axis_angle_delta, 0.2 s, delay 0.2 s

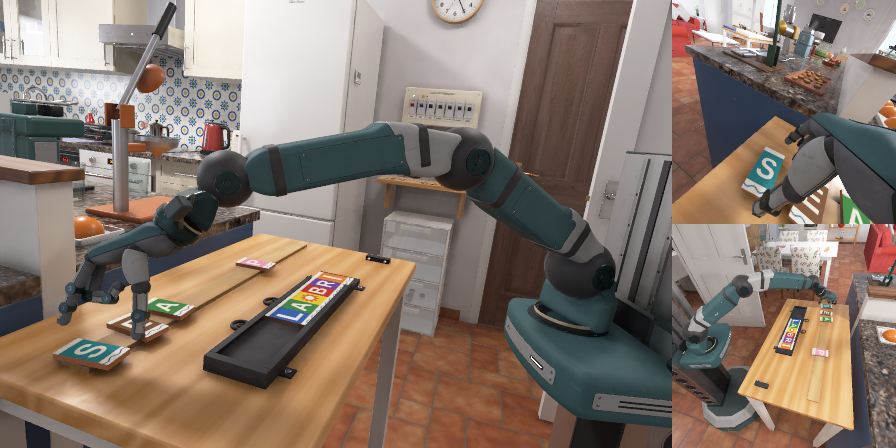R 795 285 47, 6 40 -91, 99 -16 0, 61, tips 15 -5 125, 15 99 125, 6 44 74. Camera 512 761 308, 1 -98 -22, -99 -3 10

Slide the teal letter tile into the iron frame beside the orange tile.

position: 0.3 1.4 -2.8; rotation: -0.02 0.01 1.00 0.5; gripper: 6.1; thumb: 0.0 -0.1 0.0; middle: 0.0 0.0 -0.1
